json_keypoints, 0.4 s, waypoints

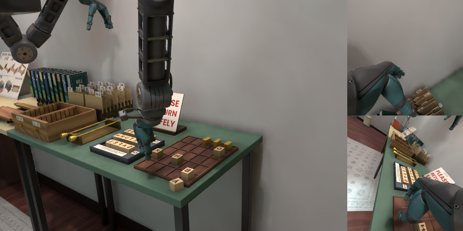R 153 -407 863, 4 -1 -100, 48 88 1, 20, tips 15 22 124, 15 72 125, 6 44 74, -10 40 66. L 458 116 1211, 0 0 -100, -100 0 0, 96, tips 15 12 123, 21 -106 124, 4 -106 125, -13 -107 122. Camera -414 -1000 1235, 73 61 -31, 63 -78 -6
{"right": {"points": [148.2, -405.4, 983.1, 143.4, -424.9, 863.1, 163.0, -389.4, 863.4], "thumb": [15.1, 22.3, 123.9], "index": [14.8, 72.0, 125.3], "middle": [6.2, 43.6, 74.0], "ring": [-9.9, 40.0, 65.9]}, "left": {"points": [457.5, 116.5, 1331.0, 399.5, 116.5, 1211.0, 515.5, 116.5, 1211.0], "thumb": [15.0, 12.0, 123.1], "index": [21.1, -105.6, 124.2], "middle": [4.0, -106.2, 125.3], "ring": [-12.6, -106.9, 121.5]}}

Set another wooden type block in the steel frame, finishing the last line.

{"right": {"points": [145.8, -476.7, 983.1, 123.8, -476.7, 863.5, 159.5, -458.0, 863.7], "thumb": [14.4, 22.3, 123.9], "index": [14.7, 70.8, 125.2], "middle": [6.1, 43.7, 74.3], "ring": [-9.9, 39.9, 65.3]}, "left": {"points": [457.8, 116.6, 1331.3, 399.8, 116.6, 1211.3, 515.8, 116.6, 1211.3]}}
